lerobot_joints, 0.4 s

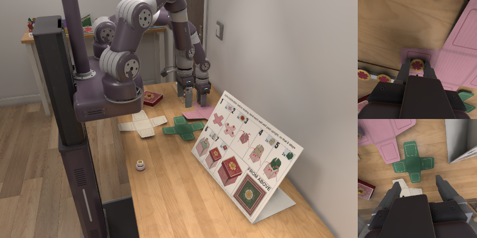R joints -31 29 25 111 0 15 31, 343 -18 176, 0 0 -100, 0 -100 0, 94. L joints 0 68 22 64 0 25 4, 513 191 14, 0 0 -100, 6 -100 0, 37. Torso joints 825. Base. Camera -44 -1127 835, 26 80 -55, 95 -31 -1
{"right_j1.pos": -31.2, "right_j2.pos": 29.3, "right_j3.pos": 24.5, "right_j4.pos": 111.2, "right_j5.pos": -0.2, "right_j6.pos": 15.2, "right_j7.pos": 31.4, "right_grip.pos": 100, "left_j1.pos": 0.1, "left_j2.pos": 68.4, "left_j3.pos": 22.4, "left_j4.pos": 64.5, "left_j5.pos": -0.5, "left_j6.pos": 24.6, "left_j7.pos": 3.6, "left_grip.pos": 40, "t1.pos": 824.8, "forward.pos": 0.0, "left.pos": 0.0, "turn_left.pos": 0.0}

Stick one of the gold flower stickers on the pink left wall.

{"right_j1.pos": -31.2, "right_j2.pos": 29.4, "right_j3.pos": 24.5, "right_j4.pos": 111.1, "right_j5.pos": -0.2, "right_j6.pos": 15.3, "right_j7.pos": 31.4, "right_grip.pos": 100, "left_j1.pos": 0.2, "left_j2.pos": 68.5, "left_j3.pos": 22.3, "left_j4.pos": 64.3, "left_j5.pos": -0.4, "left_j6.pos": 24.7, "left_j7.pos": 3.9, "left_grip.pos": 55, "t1.pos": 824.8, "forward.pos": -0.1, "left.pos": 0.0, "turn_left.pos": 0.0}
